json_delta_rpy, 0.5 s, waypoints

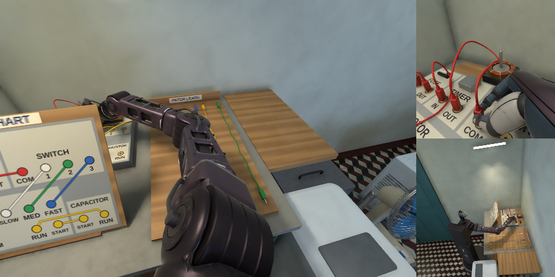R 582 -526 62, 56 45 -70, 63 -77 1, 0, tips 14 30 104, 14 48 105, 6 38 53, -9 36 47, -18 35 43. Base. Head -80 42. Camera 63 -84 485, 13 -73 -67, -98 -17 0

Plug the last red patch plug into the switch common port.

{"arm": {"position": {"x": 0.1, "y": 1.3, "z": -15.4}, "rotation": {"roll": 0.1, "pitch": 0.6, "yaw": 0.1}, "grip": 0.00, "thumb": {"thumb_x": 1.9, "thumb_y": 25.9, "thumb_z": -12.7}, "index": {"index_x": 4.6, "index_y": -27.1, "index_z": -15.0}, "middle": {"middle_x": 0.0, "middle_y": 0.0, "middle_z": -0.1}, "ring": {"ring_x": -0.3, "ring_y": -0.6, "ring_z": -0.2}, "little": {"little_x": 0.3, "little_y": 0.0, "little_z": -0.1}}, "base": {"forward": 0.0, "left": -0.1, "turn_left": 0.0}}
